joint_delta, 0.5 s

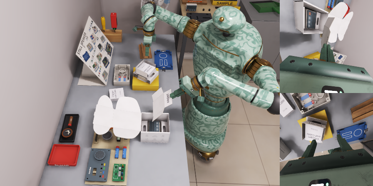R joints 127 72 -90 123 -119 132 -129, 400 -320 214, 1 0 -100, -71 -70 -1, 68. L joints 123 44 -94 116 -118 63 -66, 564 75 257, 57 -47 -67, 51 -43 74, 0. Torso joints 231. Base. Camera 1162 566 1126, -41 -52 -75, -79 62 1

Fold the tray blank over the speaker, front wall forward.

R500500500501500500500500 L500501500501500500501499 B550502499
